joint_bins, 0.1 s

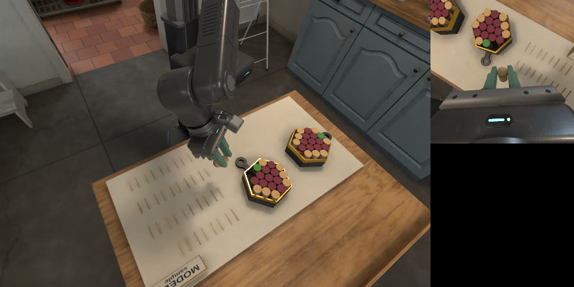R joints 55 41 72 28 64 98, 416 -440 133, 40 17 -90, 28 -96 -6, 22. Torso joints 472. Base. Camera 565 -695 632, -32 45 -83, 77 63 4

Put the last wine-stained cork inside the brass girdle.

130 128 131 144 128 111 1 128 128 128 128
